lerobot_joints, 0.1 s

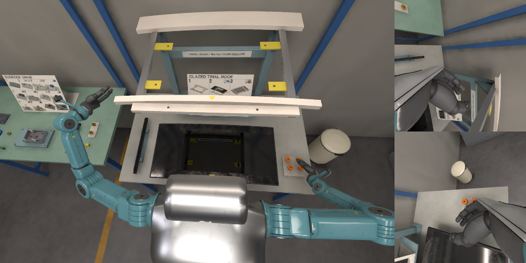R joints 7 97 -64 108 -56 -17 -85, 362 -485 228, 81 51 -29, 10 -60 -80, 29, tips 15 25 125, 21 69 125, 4 69 126. L joints 35 65 15 90 -87 72 -61, 512 478 659, 68 -70 21, -53 -28 80, 29, tips 15 -25 125, 21 -69 125, 4 -69 125. Torso joints 467. Base. Camera -4 -25 1336, 43 11 -90, 8 -99 -8
{"right_j1.pos": 7.2, "right_j2.pos": 96.8, "right_j3.pos": -64.2, "right_j4.pos": 108.1, "right_j5.pos": -56.0, "right_j6.pos": -17.0, "right_j7.pos": -84.8, "right_grip.pos": 30, "right_thumb_x.pos": 15.1, "right_thumb_y.pos": 24.9, "right_thumb_z.pos": 124.6, "right_index_x.pos": 21.0, "right_index_y.pos": 68.8, "right_index_z.pos": 125.4, "right_middle_x.pos": 4.1, "right_middle_y.pos": 69.1, "right_middle_z.pos": 125.6, "left_j1.pos": 34.9, "left_j2.pos": 65.2, "left_j3.pos": 15.3, "left_j4.pos": 89.7, "left_j5.pos": -87.1, "left_j6.pos": 71.6, "left_j7.pos": -60.7, "left_grip.pos": 30, "left_thumb_x.pos": 15.2, "left_thumb_y.pos": -24.7, "left_thumb_z.pos": 124.6, "left_index_x.pos": 21.0, "left_index_y.pos": -68.7, "left_index_z.pos": 125.2, "left_middle_x.pos": 4.2, "left_middle_y.pos": -69.1, "left_middle_z.pos": 125.3, "t1.pos": 467.2, "forward.pos": 0.0, "left.pos": 0.0, "turn_left.pos": 0.0}

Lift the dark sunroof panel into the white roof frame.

{"right_j1.pos": 9.7, "right_j2.pos": 94.5, "right_j3.pos": -61.8, "right_j4.pos": 105.7, "right_j5.pos": -57.2, "right_j6.pos": -7.5, "right_j7.pos": -81.7, "right_grip.pos": 30, "right_thumb_x.pos": 15.2, "right_thumb_y.pos": 24.9, "right_thumb_z.pos": 124.6, "right_index_x.pos": 21.0, "right_index_y.pos": 69.0, "right_index_z.pos": 125.5, "right_middle_x.pos": 4.2, "right_middle_y.pos": 69.3, "right_middle_z.pos": 125.7, "left_j1.pos": 29.7, "left_j2.pos": 64.0, "left_j3.pos": 15.2, "left_j4.pos": 88.3, "left_j5.pos": -88.1, "left_j6.pos": 71.6, "left_j7.pos": -62.0, "left_grip.pos": 31, "left_thumb_x.pos": 15.3, "left_thumb_y.pos": -24.7, "left_thumb_z.pos": 124.7, "left_index_x.pos": 21.0, "left_index_y.pos": -68.3, "left_index_z.pos": 125.7, "left_middle_x.pos": 4.2, "left_middle_y.pos": -69.0, "left_middle_z.pos": 125.4, "t1.pos": 467.2, "forward.pos": -0.2, "left.pos": 0.2, "turn_left.pos": 0.0}
